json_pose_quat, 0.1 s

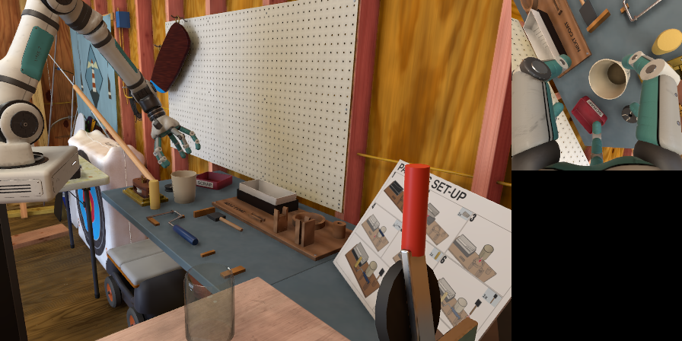R 485 267 163, 45 -24 -86, -38 82 -43, 124, tips 0 -70 146, 66 -22 147, 41 56 147, -41 57 146, -66 -22 147. Base. Camera 462 -1102 480, 20 94 -26, 98 -21 2
{"arm": {"position": [0.485, 0.267, 0.163], "rotation": [0.196, -0.243, 0.933, -0.182], "gripper": 0.124, "thumb": [0.000, -0.070, 0.146], "index": [0.066, -0.022, 0.147], "middle": [0.041, 0.056, 0.147], "ring": [-0.041, 0.057, 0.146], "little": [-0.066, -0.022, 0.147]}, "base": [0.000, 0.000, 0.000]}

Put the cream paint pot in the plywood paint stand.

{"arm": {"position": [0.476, 0.266, 0.154], "rotation": [0.206, -0.186, 0.940, -0.199], "ring": [-0.041, 0.056, 0.146], "little": [-0.067, -0.022, 0.147]}}
